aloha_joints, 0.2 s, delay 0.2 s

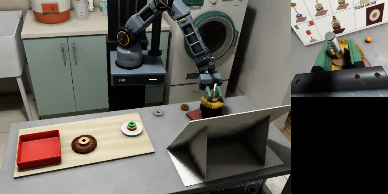R joints -49 36 108 -110 45 -39, 521 336 134, 91 2 -42, 2 -100 1, 36. Torso joints 524. Camera 1489 -114 814, -82 12 -57, 12 99 4
[-0.851, 0.620, 1.882, -1.912, 0.788, -0.677, 0.39, 0.524]

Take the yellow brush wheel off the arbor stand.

[-0.851, 0.574, 1.882, -1.868, 0.774, -0.739, 0.29, 0.524]
